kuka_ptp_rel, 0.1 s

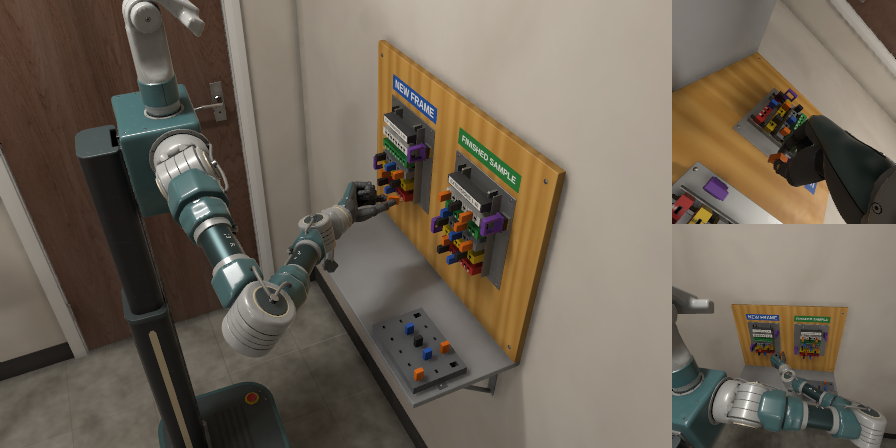R joints 20 76 -51 136 -44 -25 10, 494 -158 1153, 100 -8 0, 8 99 -12, 0, tips 15 38 124, 17 58 125, 7 45 62, -10 43 56, -22 42 51. Torso joints 836. Base. Camera 10 -1183 1974, 26 74 -62, 94 -35 -3

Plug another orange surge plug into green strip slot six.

PTP_REL {A1 -0.75, A2 -3.95, A3 1.16, A4 -0.87, A5 -4.94, A6 1.31, A7 1.51}
